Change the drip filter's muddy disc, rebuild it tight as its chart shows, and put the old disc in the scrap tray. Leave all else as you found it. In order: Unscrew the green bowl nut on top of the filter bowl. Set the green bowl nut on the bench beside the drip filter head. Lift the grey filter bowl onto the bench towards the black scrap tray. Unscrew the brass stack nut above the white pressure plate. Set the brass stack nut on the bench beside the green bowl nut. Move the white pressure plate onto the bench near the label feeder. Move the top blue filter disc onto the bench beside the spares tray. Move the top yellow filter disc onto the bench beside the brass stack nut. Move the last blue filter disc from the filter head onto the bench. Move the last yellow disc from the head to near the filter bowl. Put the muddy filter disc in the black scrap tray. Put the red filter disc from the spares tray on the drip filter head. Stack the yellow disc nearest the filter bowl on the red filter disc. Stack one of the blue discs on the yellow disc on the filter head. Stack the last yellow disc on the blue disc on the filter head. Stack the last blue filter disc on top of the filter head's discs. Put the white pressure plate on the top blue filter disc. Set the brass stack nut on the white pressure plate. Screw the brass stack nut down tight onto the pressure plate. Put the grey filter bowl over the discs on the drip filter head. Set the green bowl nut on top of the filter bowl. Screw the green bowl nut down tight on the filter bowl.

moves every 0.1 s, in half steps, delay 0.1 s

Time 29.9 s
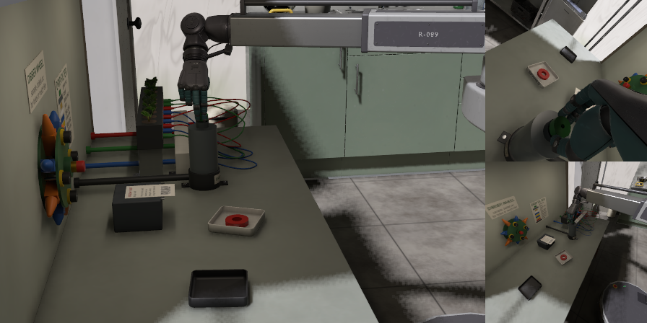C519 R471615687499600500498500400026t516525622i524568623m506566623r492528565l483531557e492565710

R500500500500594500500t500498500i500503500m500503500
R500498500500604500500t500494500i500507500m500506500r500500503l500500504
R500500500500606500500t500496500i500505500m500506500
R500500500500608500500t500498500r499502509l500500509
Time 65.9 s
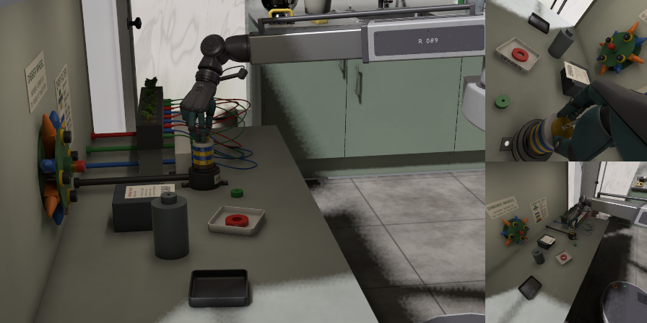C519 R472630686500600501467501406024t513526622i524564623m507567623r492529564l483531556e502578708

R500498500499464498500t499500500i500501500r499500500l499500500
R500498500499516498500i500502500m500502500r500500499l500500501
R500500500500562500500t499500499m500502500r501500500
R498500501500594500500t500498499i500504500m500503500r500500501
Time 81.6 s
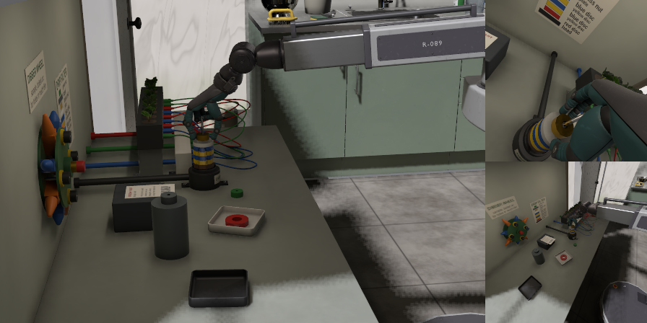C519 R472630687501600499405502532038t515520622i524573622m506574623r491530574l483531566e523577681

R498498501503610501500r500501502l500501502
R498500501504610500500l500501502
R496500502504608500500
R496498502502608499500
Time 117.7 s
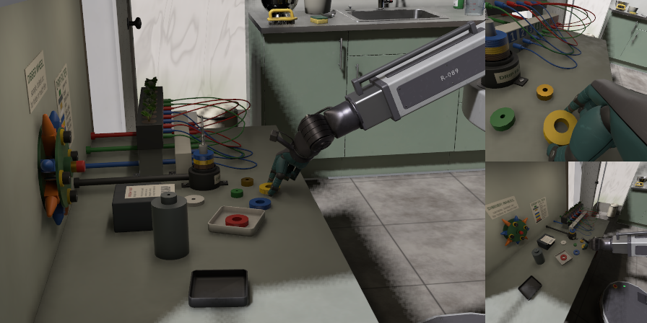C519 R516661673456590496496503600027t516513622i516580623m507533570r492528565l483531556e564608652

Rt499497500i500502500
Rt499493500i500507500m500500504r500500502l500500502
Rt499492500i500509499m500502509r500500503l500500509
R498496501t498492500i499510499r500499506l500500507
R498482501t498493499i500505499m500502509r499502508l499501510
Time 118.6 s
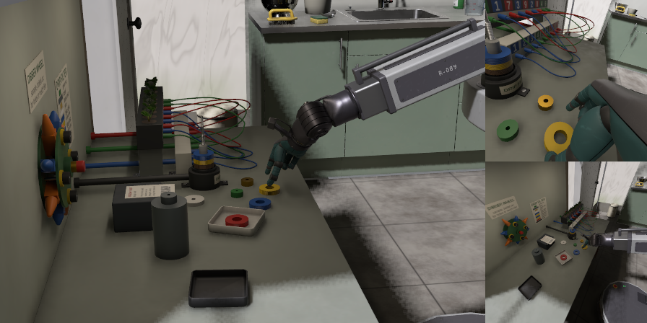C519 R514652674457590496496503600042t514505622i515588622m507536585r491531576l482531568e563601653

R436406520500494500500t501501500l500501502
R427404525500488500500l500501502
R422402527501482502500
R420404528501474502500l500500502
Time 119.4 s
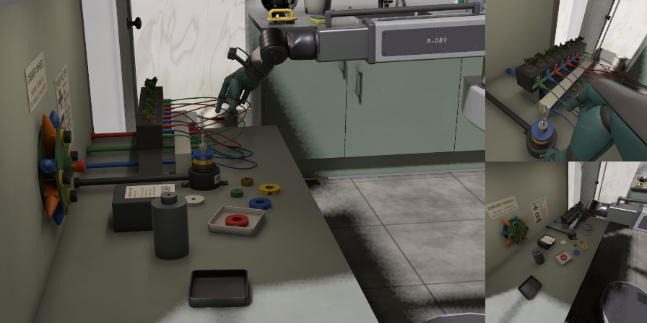C519 R484611684461590483464503593040t515507622i515588622m507537586r491532578l481532571e542568667

R444472518499470503500
R461506515499476503500
R474538511500482500500
R487566504500488500500
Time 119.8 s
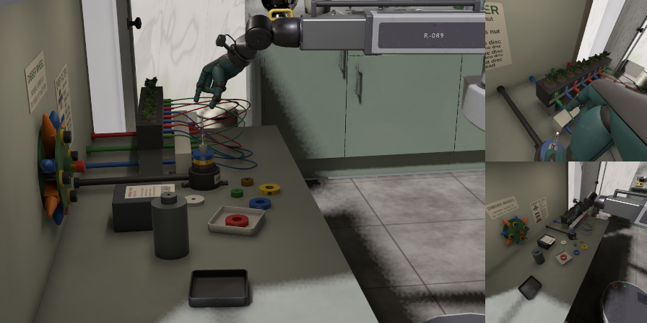C519 R473608687465590474445503584040t515507622i515588622m507537586r491532578l481532571e534563677

R496582502
R501586502
R500584500
R500580500500500500500
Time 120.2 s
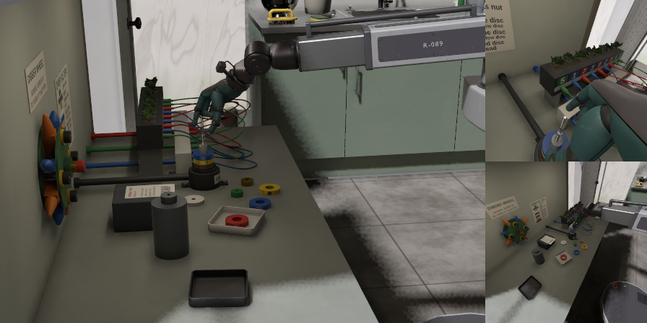C519 R472625687466590473442503581040t515507622i515588622m507537586r491532578l481532571e533577679

R500570500
R500554500
R498538501t500502500i500490501
R499528503t500505500i500488501
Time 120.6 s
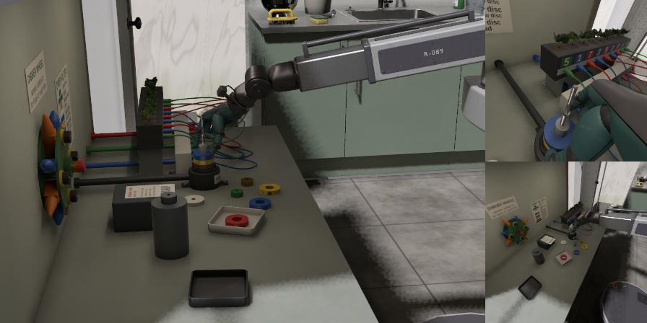C519 R472639687466590473442503581040t515507622i515588622m507537586r491532578l481532571e533589679

R501518502t500509500
R500508500t500510500i500494500
Ri500501500
Rt500497500i500496500l501500500
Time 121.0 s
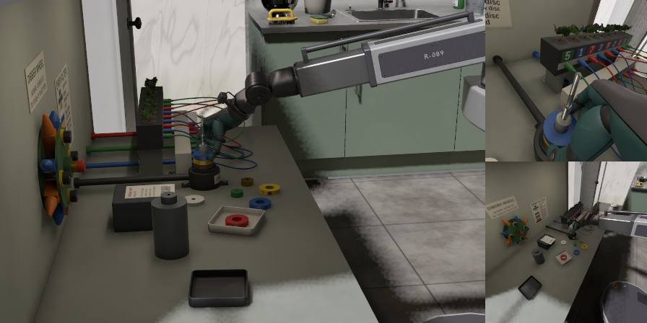C519 R472642687466590473442502581029t515513622i515579623m507537586r491532578l481532571e532593679

Rt500503499i501488499m500498497r500499496l501500497
Rt501510498i502480498m500498496l502499496
Rt501514498i502481498m500498496r500499496
R499492498t501518497i502478497m500498496r500499496l502500496
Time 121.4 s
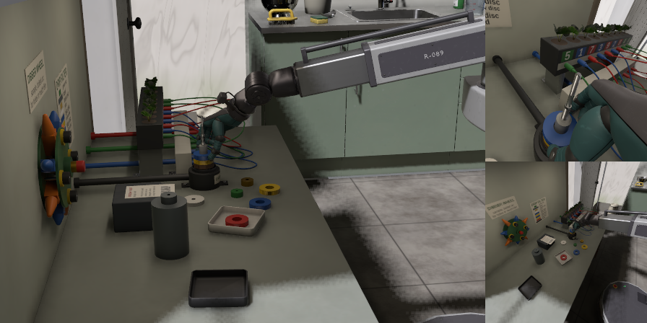C519 R472642688466590473442503581027t515513622i515577623m507535584r491531576l482531567e532593679

R499478498m500498496r500499496l502500496
R500458500m500499496r500499496
R500438500m500499496r500499496l501499496
R499426498m500499496r500499496l500499496
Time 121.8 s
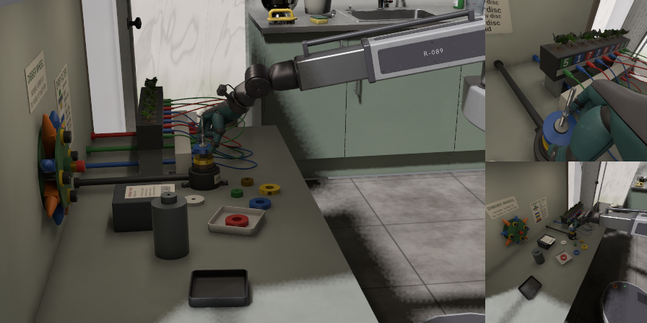C519 R472636688466590473442503581026t515514622i515577623m507533579r492530572l484531563e533589679

R497422499m500499496r500499496
R498422501m500499496r500499496l500500497
R498422501m500499496r500500496
R501432497m500500496r500500496
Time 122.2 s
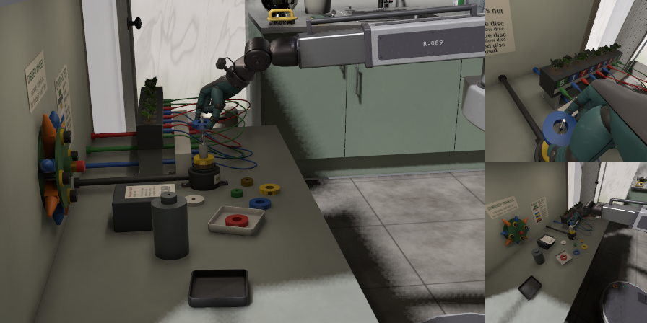C519 R472619687466590473442503581025t515514622i515576623m507532574r492528568l483530558e533575679

R506450490
R517474476m500501498r500500497l501501499
R532498455500502500500
R546518435500504500500
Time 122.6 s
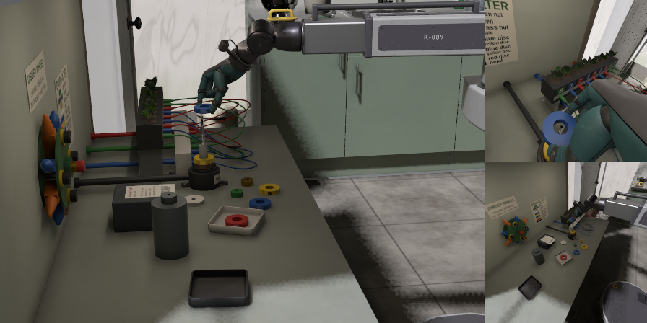C519 R475610684466590473442503582025t515514622i515576623m507532571r492529565l483531557e535565677

R558536418500504500500
R564548408500506500500
R567556405500506500500
R569558404499506498500
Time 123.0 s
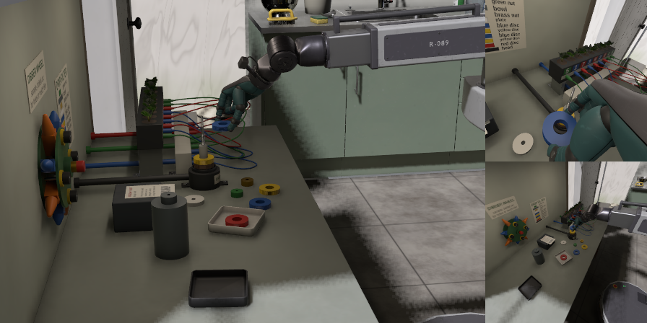C519 R488618665464590475446502584026t515514622i515576623m507533570r492529565l484531556e547571662

R568556407499506498500
R568556407499506498500
R569558404499508498500
R569558404499508498500
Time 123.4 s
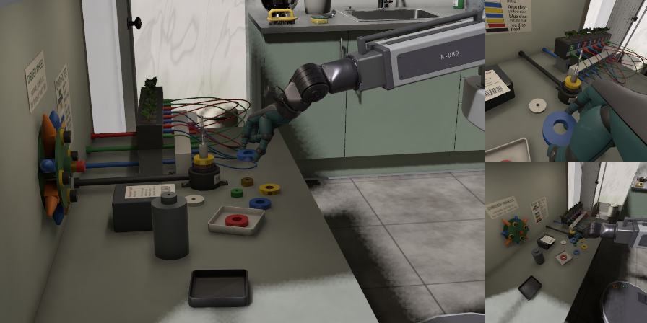C519 R504630645463590477450502587026t515514622i515576623m507533570r492529565l484531556e561581643

R568560407499506498500
R565562410499506498500
R560566415
R550568429499504498500
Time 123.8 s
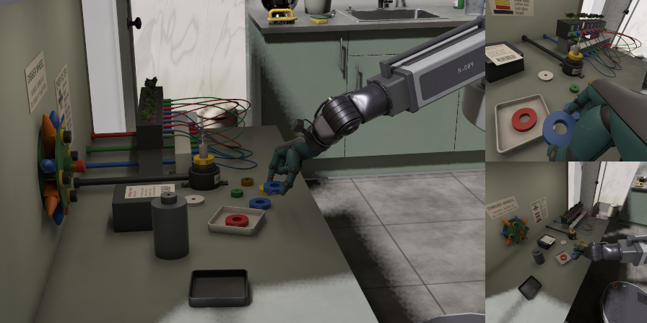C519 R519643624461590479455501589026t515514622i515576623m507533570r492529565l484531556e573591625

R532564453
R518558473498502496500
R506548490
R500534500
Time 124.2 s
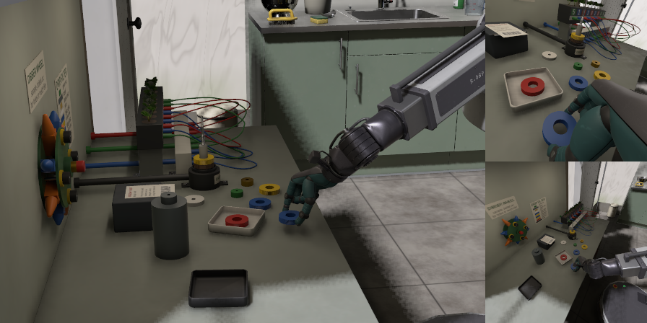C519 R525657615461590480457502590026t515514622i515576623m507533570r492529565l484531556e579603615

R499524503
R498516501t500510499i501488499
R498508501t500501500i500499500r500500499
Rt500499500i500501500r500500501
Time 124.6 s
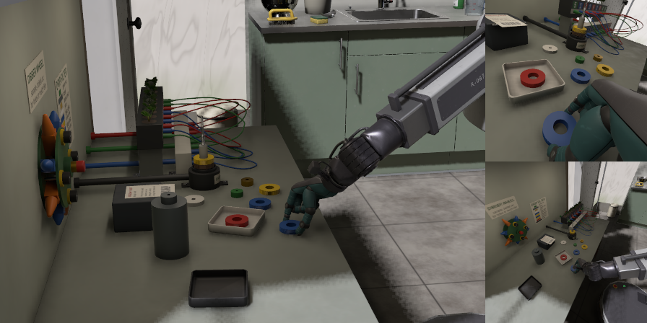C519 R526661615462590479457502590026t515513622i515577623m507533570r492529565l484531556e578607615

R496504502r499500500
Rt499499500i500501500r500500499
Rt499499500r500500499
Rt499495500i500505500
Rt499491499i500511499m500501508r500501504l499500506
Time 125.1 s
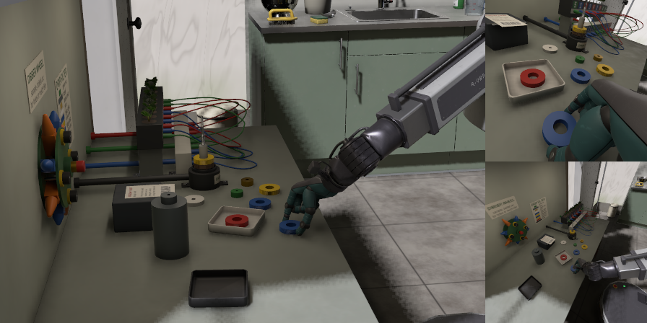C519 R526661615462590479457502590028t515512622i515579623m507533570r492529565l484531556e578607615

R498500501t499489499i500513499m500502509r500501506l499500505
R498486501t499491499i500511498m500502509l499500509
R495466504t499497500i500503500m499503508l500500505
R491450513t500503500i500498500m499502507r499502507l500501508
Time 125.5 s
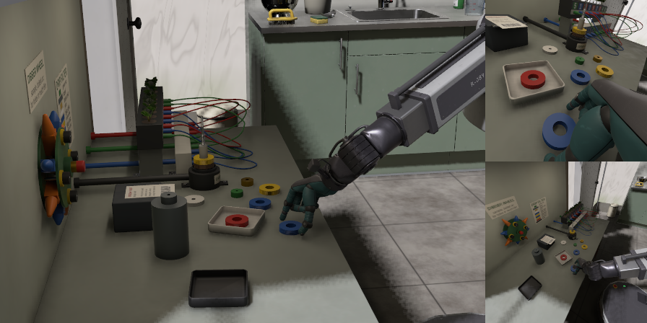C519 R525659615462590479457503590047t515501621i515592622m507534580r492529571l482531563e578606615

R481440525500498500500t500505501i500496501m499501506
R465434546500496500500t500505500r499501503l500501505
R449430569500496500500r500500502
R439428584498496501500r500500501l500501502
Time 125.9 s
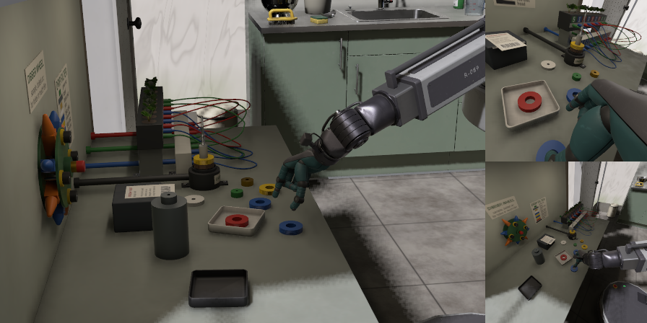C519 R520646622463590479455503589041t515506622i515589622m506536586r491531577l482532569e576596620

R433430591499494503500
R431432594501494502500
R431434594501494502500
R431434594501494502500m500501500
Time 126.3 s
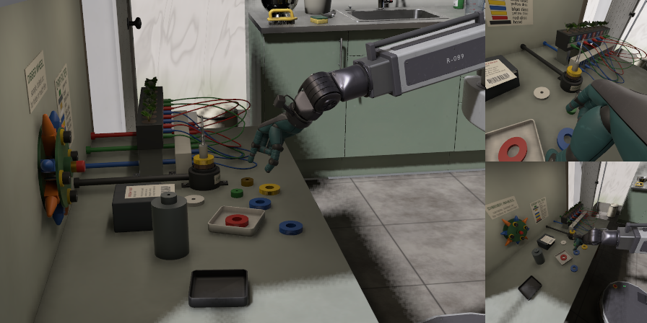C519 R504629644464590476450503587040t515507622i515588622m506536586r491531579l482532570e562580641

R431434592501494502500
R431432594501494502500
R431432594501494502500
R431436594501494502500
